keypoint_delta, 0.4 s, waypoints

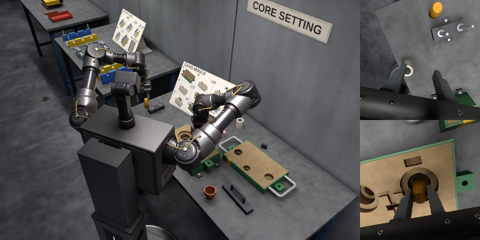R 93 1173 1187, 0 100 0, 57 0 -82, 29. L -240 1107 1534, 0 100 -1, 100 0 8, 54. Base. Camera 1269, -1 64 77, 100 1 0

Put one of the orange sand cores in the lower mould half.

R500499500508500489493500510 L499559629500500502500500502 B500500500
